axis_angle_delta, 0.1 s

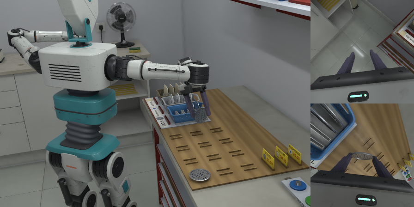R 328 -472 921, -10 -32 -94, -21 -92 33, 84. L 489 290 1040, 42 0 -91, 0 -100 0, 60. Base. Camera -1221 -1027 1665, 82 43 -38, 44 -90 -7

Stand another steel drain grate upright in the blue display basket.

right position: 3.4 4.2 1.4; rotation: -0.05 -0.77 -0.63 14.2; gripper: 7.2
base: 0.0 0.0 0.0
